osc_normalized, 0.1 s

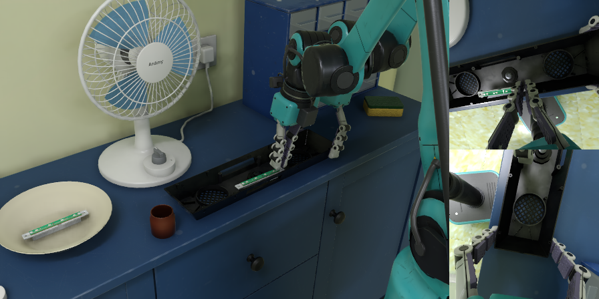R 406 -289 23, 8 23 -97, 95 -32 0, 100. L 424 -144 51, 18 0 -98, -32 -95 -5, 5. Camera 37 644 599, 48 -71 -52, -83 -56 0

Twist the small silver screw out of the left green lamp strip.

[0.000, 0.000, 0.000, 0.000, 0.000, 0.000, -0.65, -0.001, 0.006, 0.000, -0.001, 0.002, 0.301, 1.00]
